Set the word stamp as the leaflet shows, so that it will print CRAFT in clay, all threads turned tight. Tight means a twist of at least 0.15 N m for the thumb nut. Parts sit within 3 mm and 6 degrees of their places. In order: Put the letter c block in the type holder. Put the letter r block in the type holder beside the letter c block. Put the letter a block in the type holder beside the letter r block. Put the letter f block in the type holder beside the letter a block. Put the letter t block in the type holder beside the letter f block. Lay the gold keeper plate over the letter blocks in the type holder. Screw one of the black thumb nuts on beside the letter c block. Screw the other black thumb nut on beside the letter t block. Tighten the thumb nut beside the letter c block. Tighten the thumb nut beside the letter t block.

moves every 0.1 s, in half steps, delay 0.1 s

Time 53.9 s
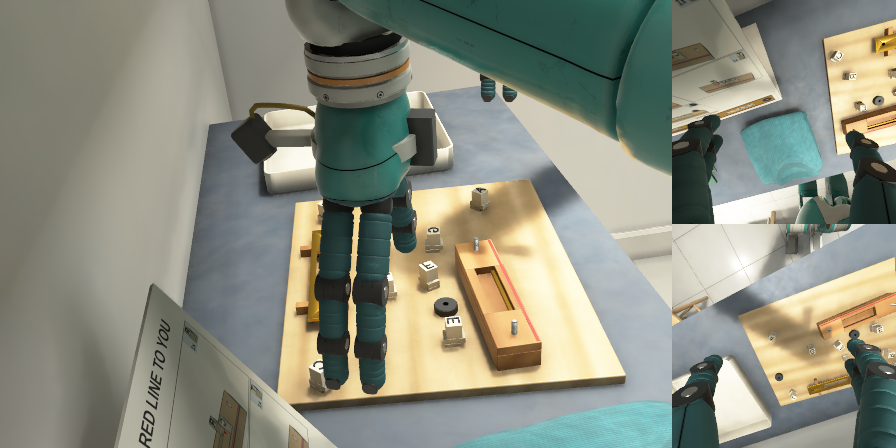C530 R540573459500600500470500405126t500425646i512574647m488574647e601529500 L498573355500600500530500595126t500575645i512426647m488426647e543527296

hold
B502498503
B506492510
B512483520
B518476528
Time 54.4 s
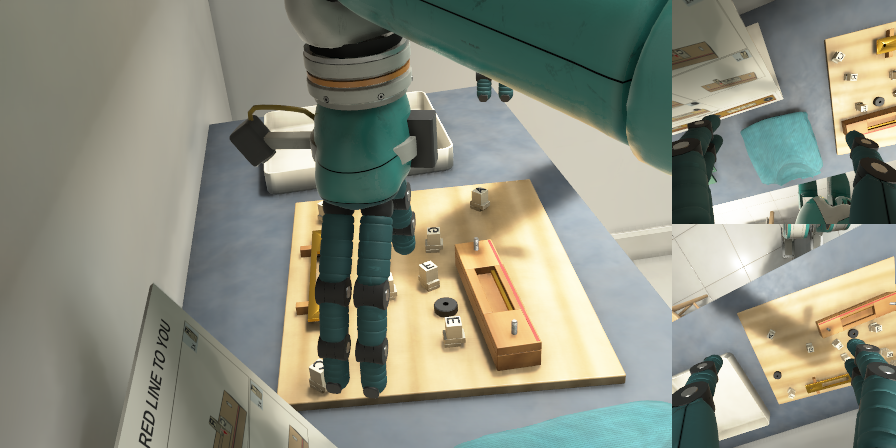C530 R537573459500600500472500404126t500425646i512574647m488574647e599528501 L498573354500600501528499596126t500575645i512426647m488426647e544527296

B523472534
B524470537
B523471536
B521474532
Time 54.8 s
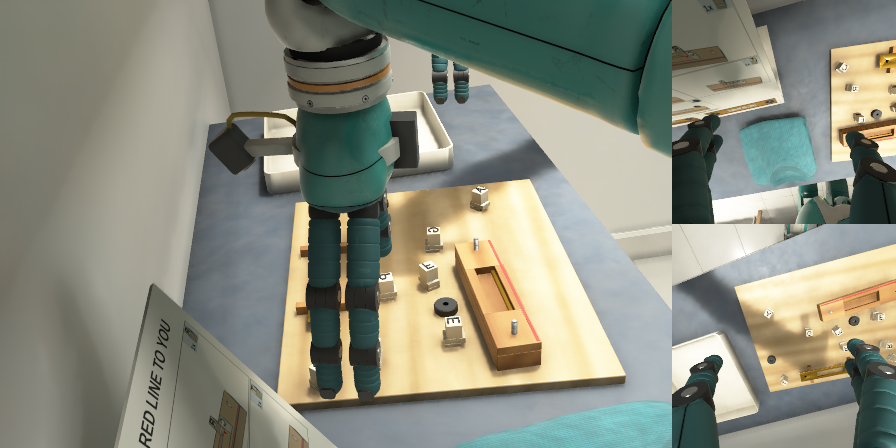C530 R523573462500600500482500402126t500425646i512574647m488574647e582528509 L495573353500600500518500598126t500575645i512426647m488426647e547527300

B517479526
B510486517
B504495507
hold
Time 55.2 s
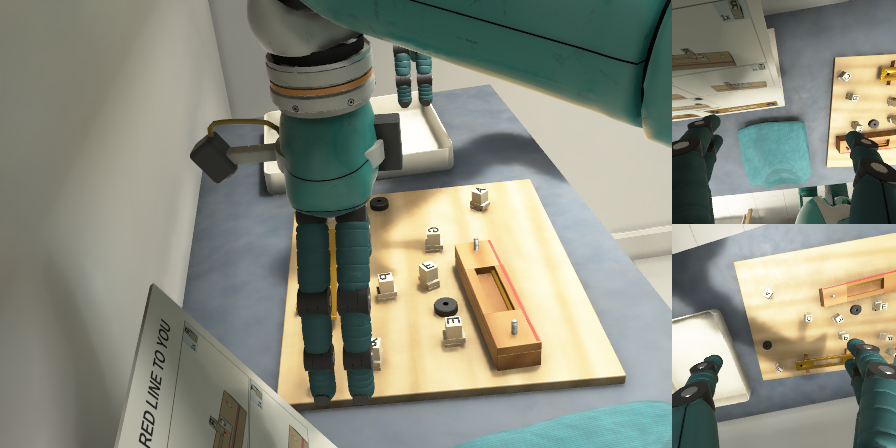C530 R514573464500600500489500401126t500425646i512574647m488574647e566529514 L493573353500600500511500599126t500575645i512426647m488426647e549527304

hold
hold
hold
hold
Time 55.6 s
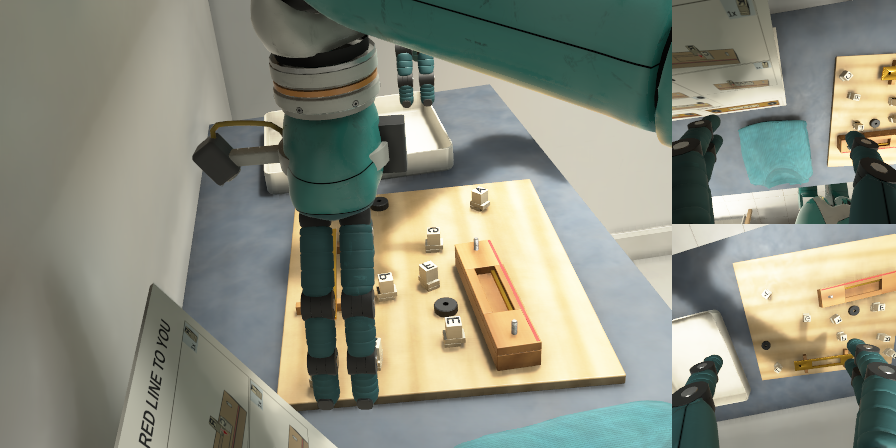C530 R514573463500600500488500401126t500425646i512574647m488574647e567529514 L493573352500600500511500599126t500575645i512426647m488426647e549527303

hold
hold
R509518505500494500500t500508500i500492500m500492500 L496510513500496500500t500492500i500509500m500509500
R520538511500486500500t500512500i500488500m500488500 L491524528500492500500t500488500i500512500m500512500
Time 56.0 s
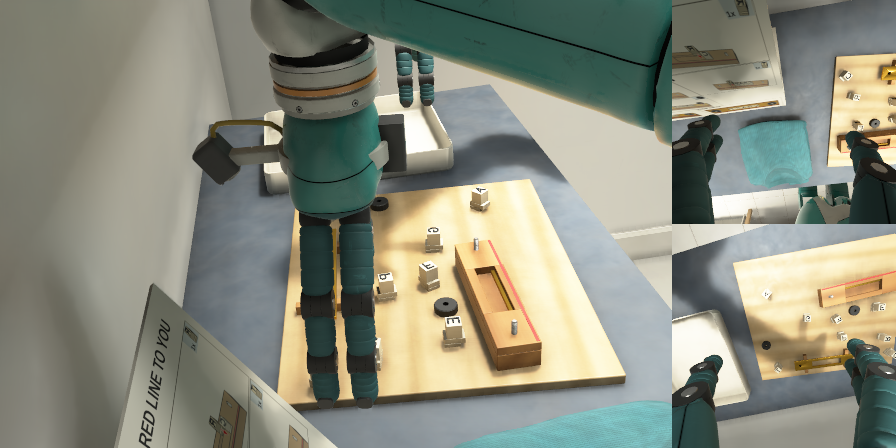C530 R514573463500600500489500401126t500425646i512573647m488573647e567529514 L493573352500600500511500599126t500575645i512426647m488426647e549527303

R534568519500476500500t500511500i500489500m500489500 L480546550500486500500t500489500i500511500m500511500
R547590522500466500500t500509499i500490499m500490499 L473562570500480500500t500491499i500511499m500511499
R553602525500460500500t500507500i500489500m500489500 L472572582500478500500t500493500i500511500m500511500
R553598525500462500500t500506500i500489500m500489500 L470572584500476502500t500494500i500511500m500511500
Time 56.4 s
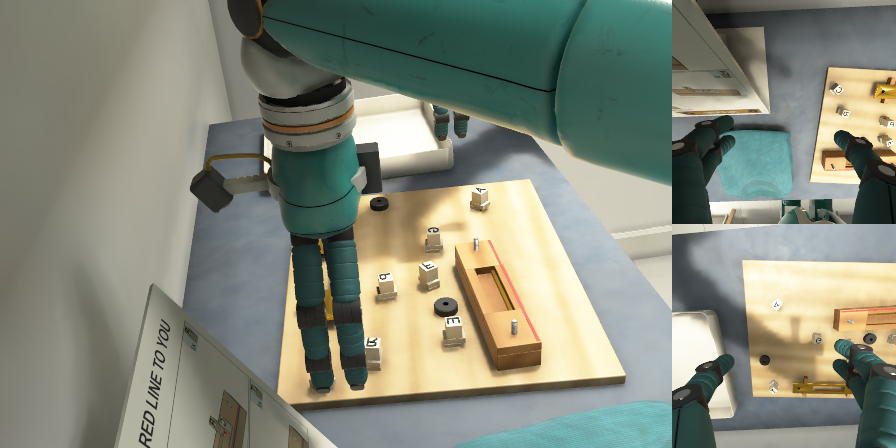C530 R523589467500600500509500400103t500439646i512559647m488559647e571534521 L489584364501600500499500600102t500561646i512442647m488442647e543530310

R542576519500472500500t500506500i500488500m500488500 L470572584500476502500t500494500i500512500m500512500
R528550511500482498500t500507500i500489500m500489500 L470572582500476502500t500493500i500512500m500512500e461526578
R513524506500490498500t500507500i500489500m500489500 L471572578500478500500t500493500i500512500m500512500e471524576
Rt500508500i500488500m500488500 L475564569500480502500t500492500i500512500m500512500e473532568
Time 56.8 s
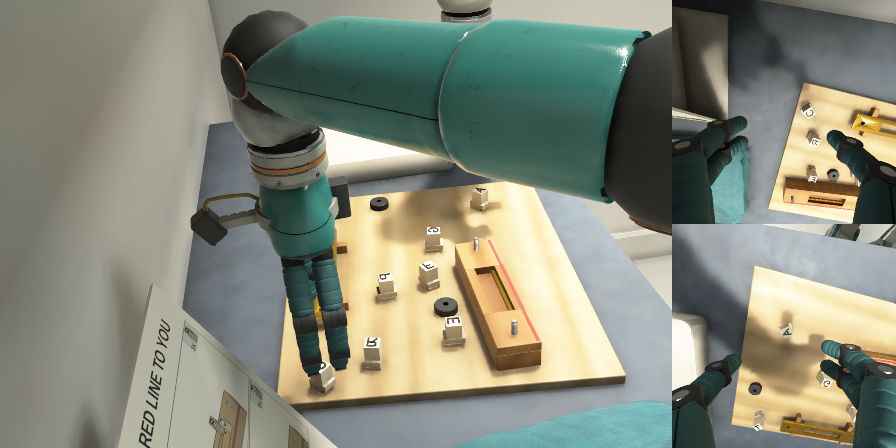C530 R531604471500600500529500404079t500448646i512544647m488544647e577541528 L481602385501600500479500598078t500552646i512457647m488457647e532537330

Rt500508500i500488500m500488500 L484552545500486502500t500491500i500512500m500512500e481532544
Rt500509500i500488500m500488500 L490540524500492502500t500491500i500512500m500512500e490522524
Rt500509500i500488500m500488500e502494500 L497522509t500491500i500512500m500512500
Rt500509500i500488500m500488500 Lt500490500i500512500m500512500
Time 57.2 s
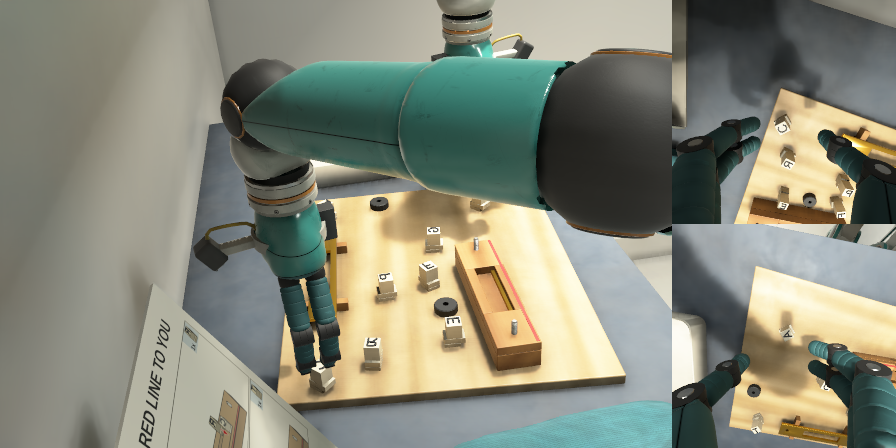C530 R530604471500600500529500404059t500456646i512532647m488532647e577541528 L479611391500600499472501596057t500544646i512469647m488469647e529541336

Rt500512500i500494500m500494500 L500498500t500488500i500505500m500505500
Rt500512500i500494500m500494500 Lt500488500i500505500m500505500
Rt500512500i500496500m500496500 Lt500488500i500503500m500503500
Rt500504499i500498499m500498499 L500500500t500497500i500502500m500502500
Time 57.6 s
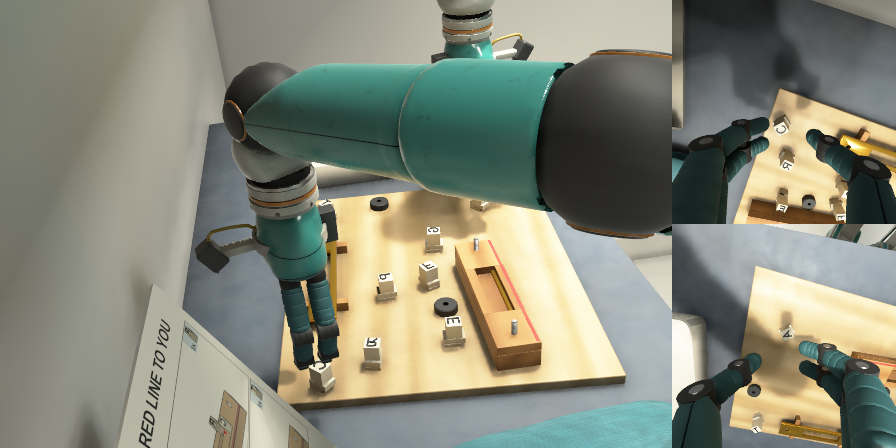C530 R530604471500600500529500404036t500469646i512523647m488523647e577540528 L479611391500600500472500596036t500530646i512477647m488477647e529542337

Rt500508498i500492498m500492498 Lt500492498i500508498m500508498
Rt500506500i500499500m500499500 Lt500495500i500501500m500501500
Rt500507498i500496499m500496499 Lt500492498i500504499m500504499
Rt500499501i500502501m500502501 Lt500498501i500498501m500498501
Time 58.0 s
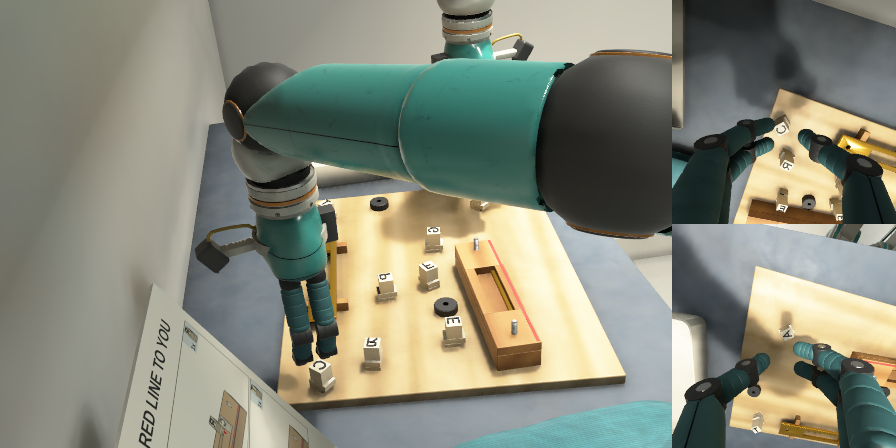C530 R530604471500600500529500404023t500478645i512518646m488518646e577540528 L479611391500600500472500596022t500522645i512482646m488482646e529542337

Rt500500501
Rt500500501 L500502500500496500500t500501501
L502512498500484500500
Ri500501500m500501500 L504522497500478500500i500499500m500499500
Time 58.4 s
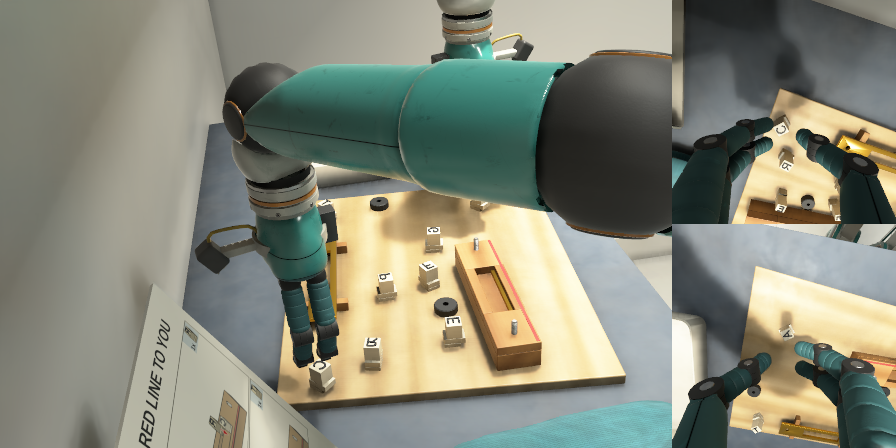C530 R530604471500600500529500404024t500478646i512519647m488519647e577540528 L479611391500600500470500595023t500521646i512481647m488481647e529542337

L504526497500484500500
L502526500
L500526500
L500522500
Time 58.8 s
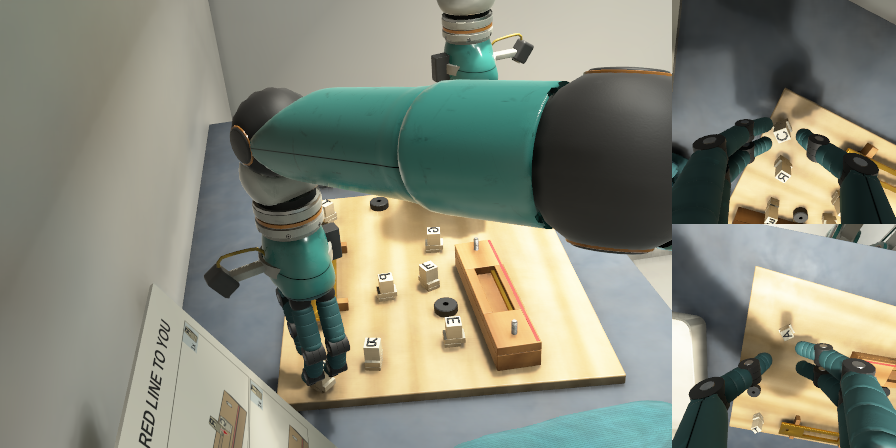C530 R530604471500600500529500404024t500479645i512520647m488520647e577540528 L480617391500600500461500592024t500521646i512480647m488480647e529543336

L500512500
hold
hold
Lt500494500i500505500m500505500
hold
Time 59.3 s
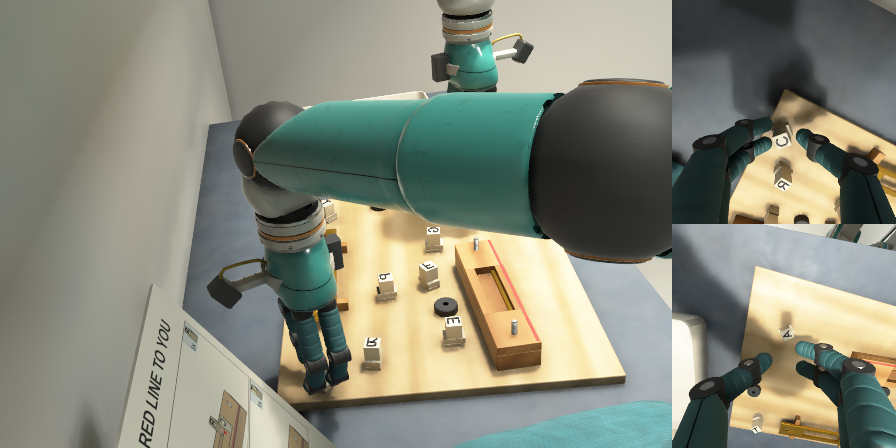C530 R530604471500600500529500404024t500479645i512520647m488520647e577540528 L480619391500600500461500592024t500521646i512480647m488480647e529545336

Li500505500m500505500
Lt500494500i500506500m500506500
Lt500495500i500506500m500506500
Lt500499499i500501499m500501499
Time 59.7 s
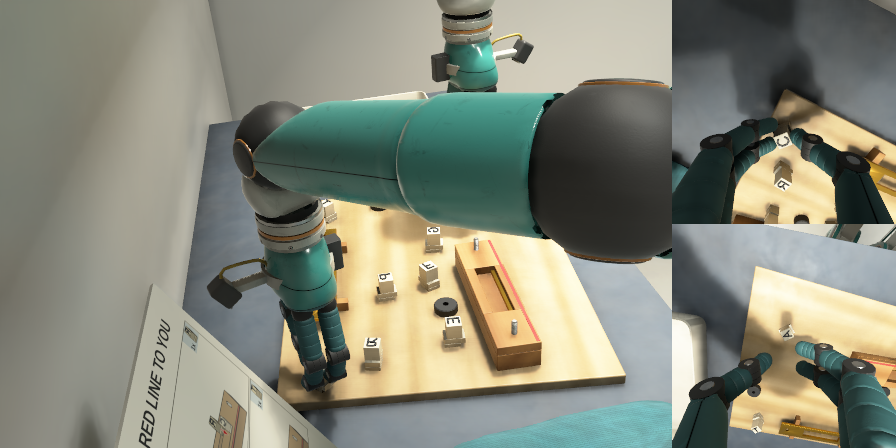C530 R530604471500600500529500404024t500479645i512520647m488520647e577540528 L480619391500600500461500592011t500514646i512486647m488486647e529545336

Lt500497498i500501499m500503498
Lt500495497i500501498m500504497
L500496500t500494498i500503499m500505498
L500484500
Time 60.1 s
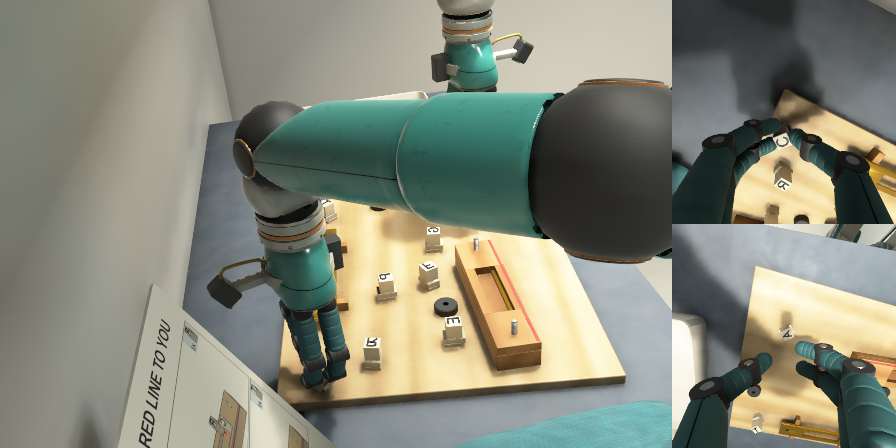C530 R530604471500600500529500404024t500479645i512520647m488520647e577540528 L480619391500600500461500592008t500513645i512489645m488486646e529545336

L503470504t500496499m500506499
L516456511500492498500m500506498
L537448524500484498500m500507498
L562450542500472498500
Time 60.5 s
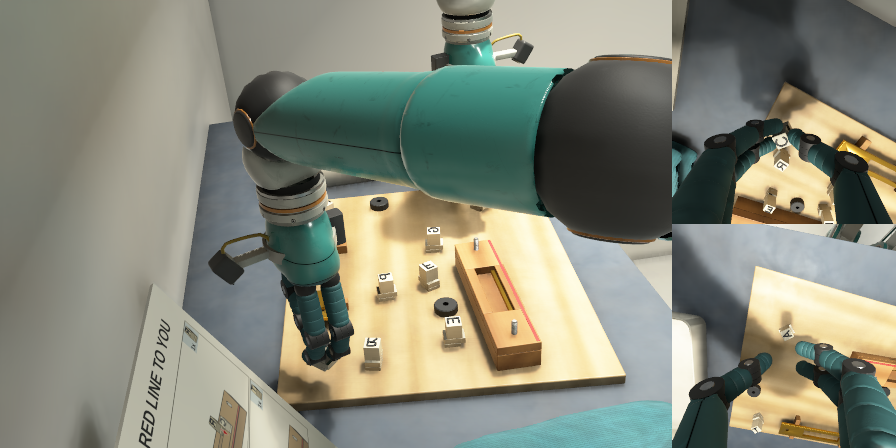C530 R530604471500600500529500404024t500479645i512520647m488520647e577540528 L484610394501600500456501590007t500512645i512491645m488485647e530540336

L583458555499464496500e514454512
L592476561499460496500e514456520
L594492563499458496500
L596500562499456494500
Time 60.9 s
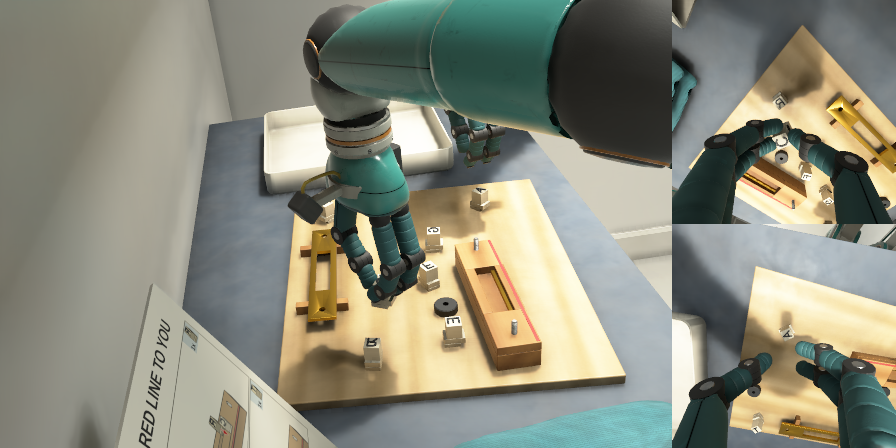C530 R530604471500600500529500404024t500479645i512520647m488520647e577540528 L500604404502600499435502576007t500513645i512491645m488486647e532533338

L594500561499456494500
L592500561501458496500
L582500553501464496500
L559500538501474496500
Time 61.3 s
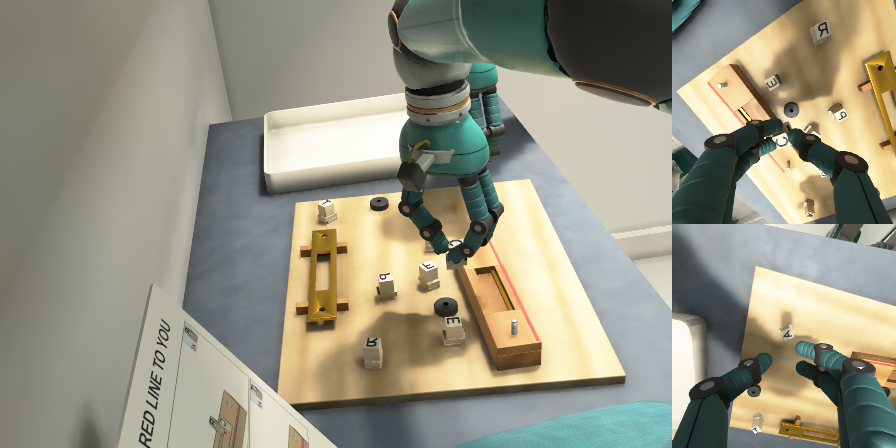C530 R530604471500600500529500404024t500479645i512520647m488520647e577540528 L520604417506600500415505552007t500513645i512491645m488486647e534527346

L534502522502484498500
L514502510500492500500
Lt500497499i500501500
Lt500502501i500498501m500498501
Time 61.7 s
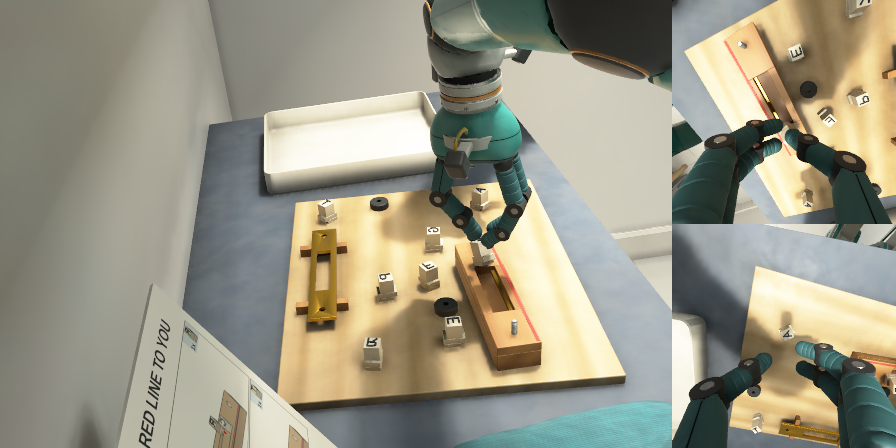C530 R530604471500600500529500404024t500479645i512520647m488520647e577540528 L527605421506600500410505543001t500509644i512491645m488491645e535525350

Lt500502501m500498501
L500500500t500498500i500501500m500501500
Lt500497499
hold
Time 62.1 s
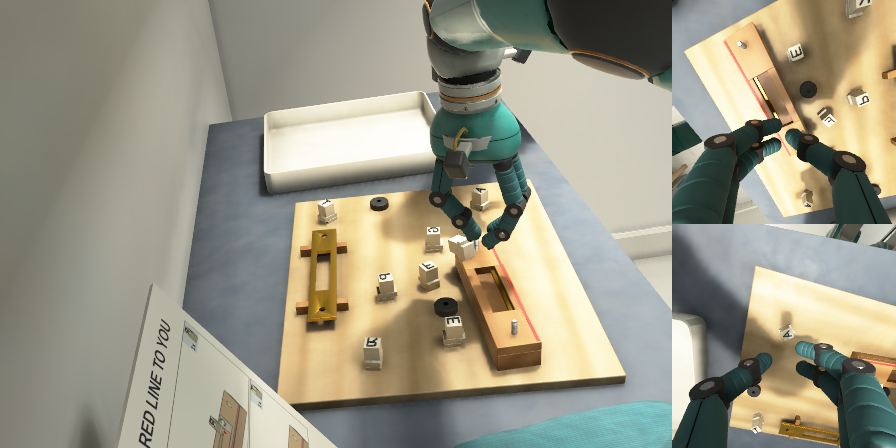C530 R530604471500600500529500404024t500479645i512520647m488520647e577540528 L527605421506600501410506543001t500509644i512490646m488491646e535525350

R500500498500502498500t500498500i500502500m500502500 L493500495500504500500t500511501i500491501m500491501
R497502494499506492500 L479500483500512500500t500513501i500489501m500488501
R492502489497510484500t500499500 L457500465500526502500t500512501
R487502482496516474500 L431500443501544504500t500506501
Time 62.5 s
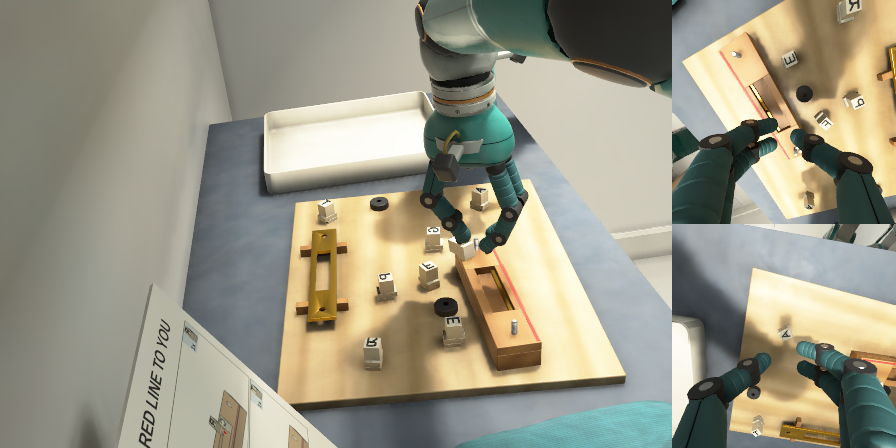C530 R530604470504600499526498403027t500477646i512521647m488521647e576540528 L524605419506600500413505549016t500517645i512484646m488484646e534526349

R483502474493522469500 L412500426501556504500e493522446
R481504473490524465500 L404500417501562504500i500499500e495522446
R483504474490524465500 L404500417501564504500
R484504476488524466500 L405500419501564506500
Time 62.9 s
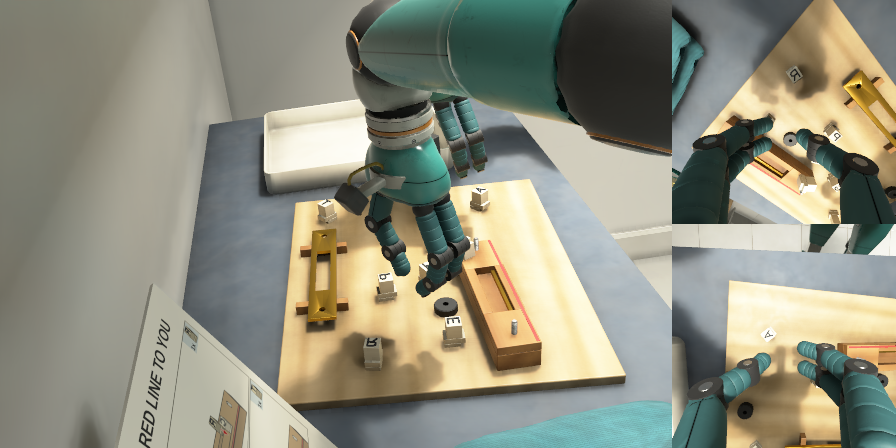C530 R527605465527596491509488401027t500477646i512522647m488522647e567542521 L505604403503600500440502580024t500521646i512480646m488480646e533531338

R484504476486526466500 L414500428501556504500
R484504476484526466500 L438498448501542504500
R486504476484524468500 L462500468500526502500
R486506476482524469500 L483500487500512502500
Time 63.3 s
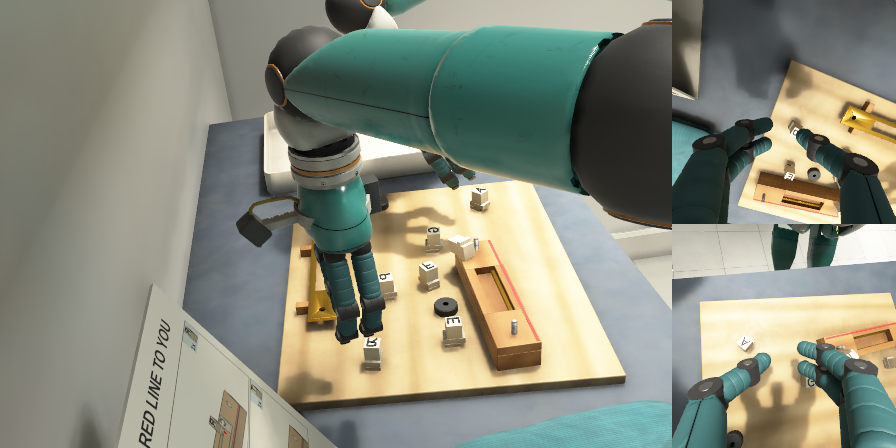C530 R524605459547584474486478403027t500477646i512522647m488522647e560547515 L489604390501600500472500596024t500521646i512480646m488480646e532536330

R486506476480524469500
R486506476478524469500
R486504476477526472500 L500500500500500500500
R486504476475526474500
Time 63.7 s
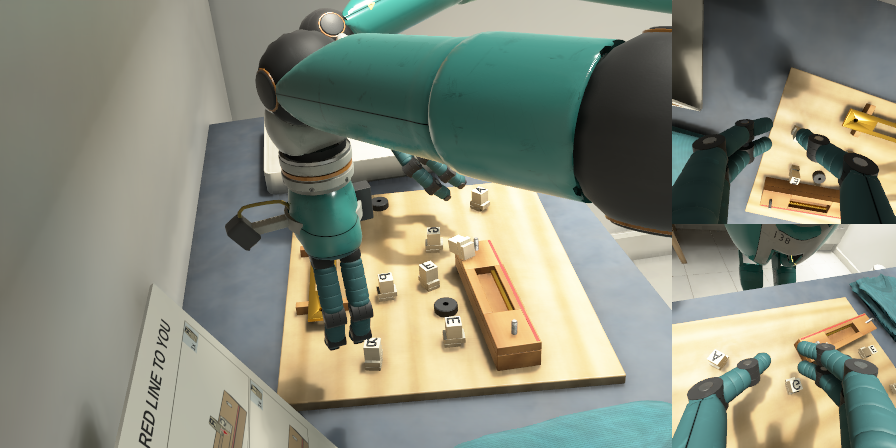C530 R521606453558566453463470412027t500477646i512522647m488522647e555555511 L488604389500600500475500597024t500521646i512480646m488480646e532537329

R488506476473524474500
R488506476473524474500
R488508478474524476500
R488512478474524478500
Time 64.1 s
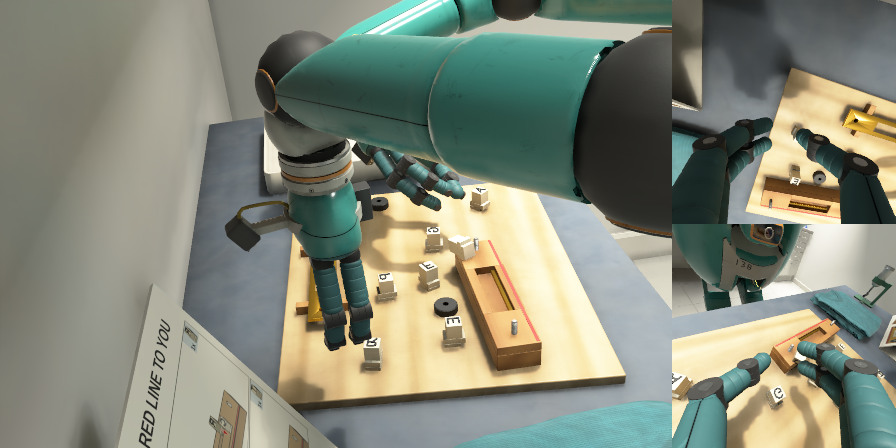C530 R518606447558543431441464428027t500477646i512522647m488522647e554564511 L487604389500600500475500597024t500521646i512480646m488480646e532537329

R491520481477520484500
R496528489484512491500
R497530494491506495500
R500518498
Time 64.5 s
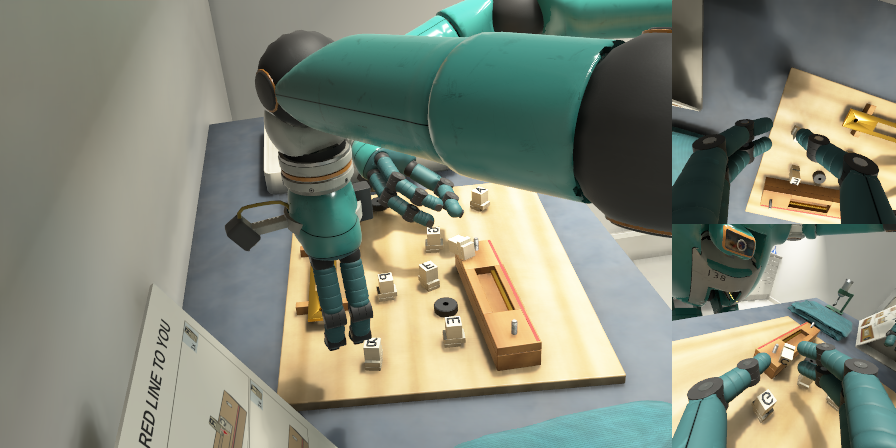C530 R517611444553527419430461441027t500477646i512522647m488522647e554573511 L488604389500600500475500597024t500521646i512480646m488480646e532537329

hold
R500500500
hold
hold
R505504491500504500500
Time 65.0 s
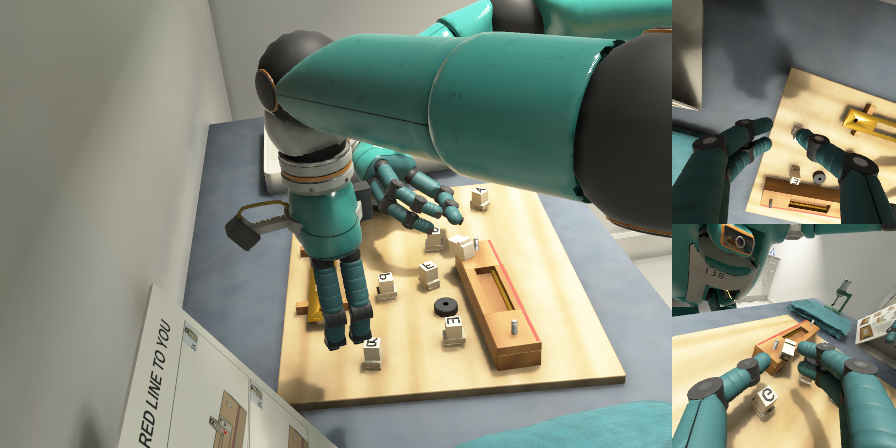C530 R516612444552526419429461442027t500477646i512522647m488522647e554575511 L488604389500600500475500597024t500521646i512480646m488480646e532537329

R509508480502508498500
R512508478
R513508480500502500500
R511508480
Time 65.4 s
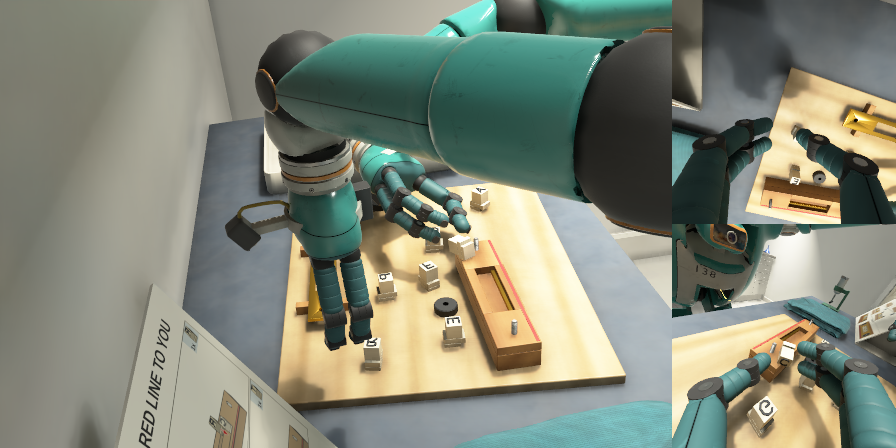C530 R519614439550526417427462444027t500477646i512522647m488522647e556575513 L488604389500600500475500597024t500521646i512480646m488480646e532537329

R511506480
R508502486
hold
hold
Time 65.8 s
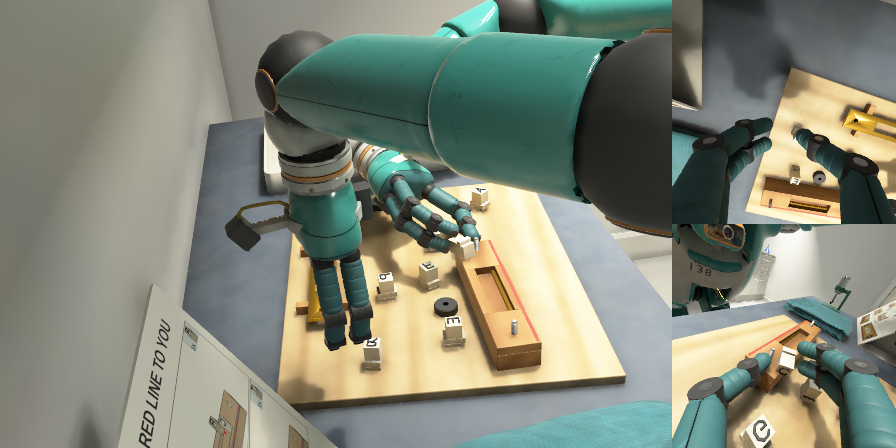C530 R520615436550526417427461444027t500478645i512522647m488522647e556575513 L488604389500600500475500597024t500521646i512480646m488480646e532537329

Rt500504500i500496500m500496500
Rt500505500i500495500m500495500
Rt500505500i500495500m500495500
Rt500505500i500495500m500495500
Rt500505500i500495500m500495500
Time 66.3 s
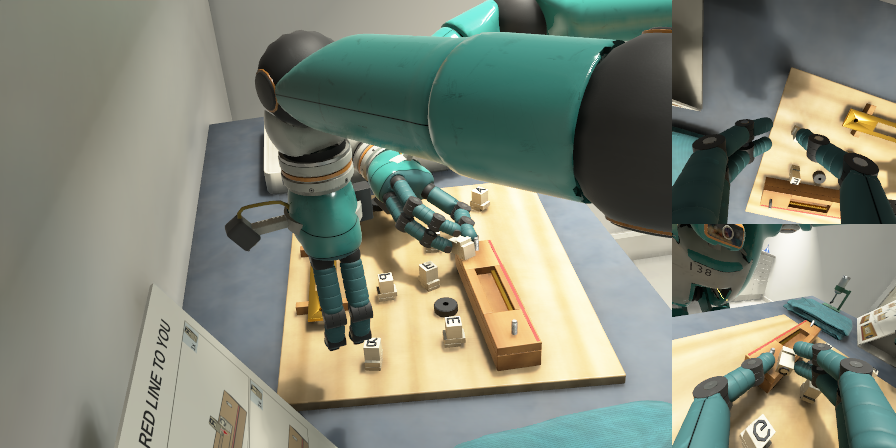C530 R520615437550526417427461444017t500483645i512517647m488517647e556575513 L488604389500600500475500597024t500521646i512480646m488480646e532537329

Rt500505500i500495500m500495500
Rt500505500i500495500m500495500
Rt500502499i500499499m500498499
Rt500504498i500498499m500495498
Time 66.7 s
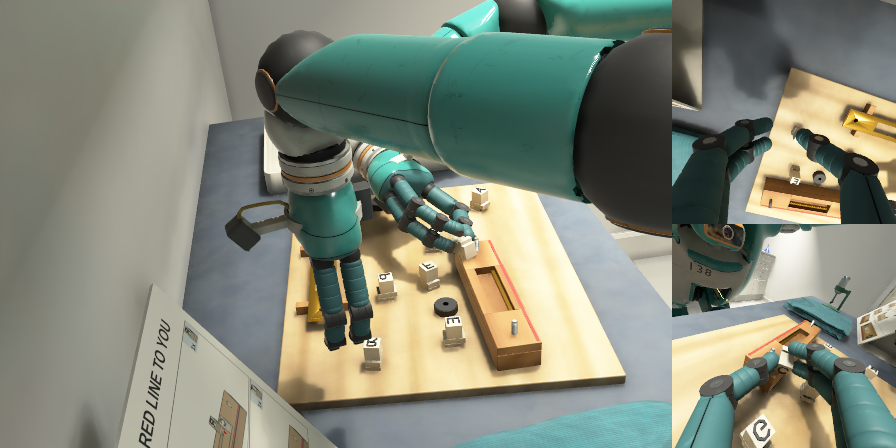C530 R520615437550526417427461444010t500487646i512512647m488515648e556575513 L488604389500600500475500597024t500521646i512480646m488480646e532537329

Rm500495497
Rt500506498i500497499m500493498
R500492500
R500482500
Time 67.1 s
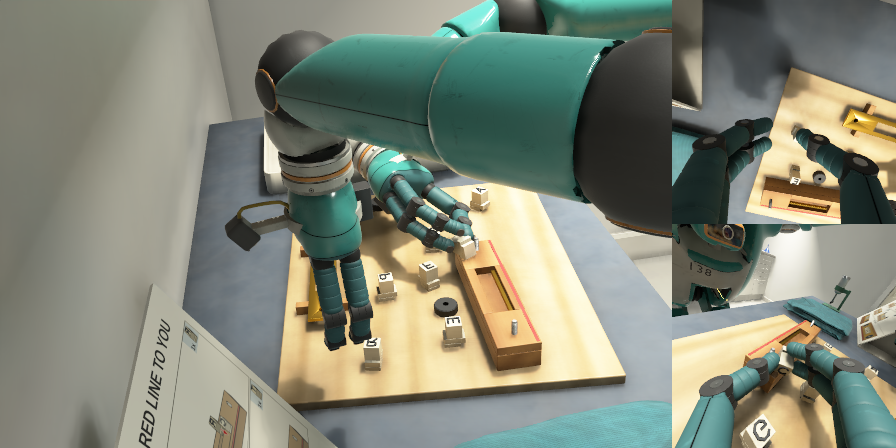C530 R520615437550526417427461444008t500488645i512510646m488514647e556575513 L488604389500600500475500597024t500521646i512480646m488480646e532537329

R500472500t500504499
R498466500505496503500
R492468501512490508500
R488474502518484513500
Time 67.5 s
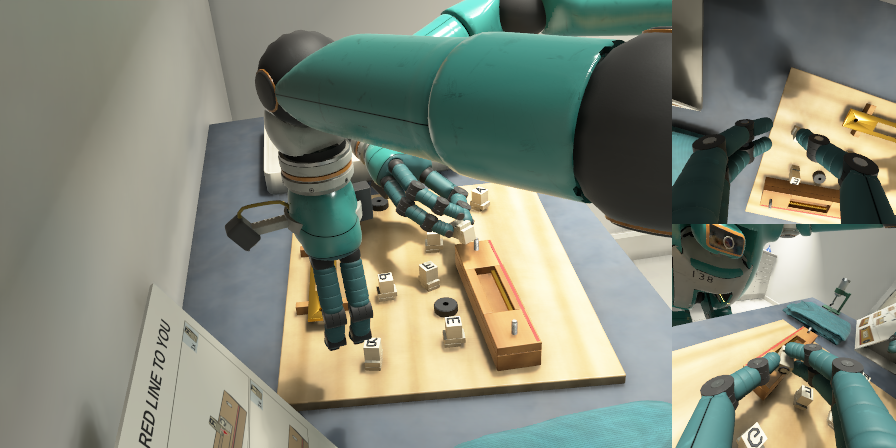C530 R520608437551529419429461442007t500488645i512509645m488515647e556572513 L488604389500600500475500597024t500521646i512480646m488480646e532537329

R486486502523478518500
R487494504528474522500
R486496502528474523500
R484496503527474526500
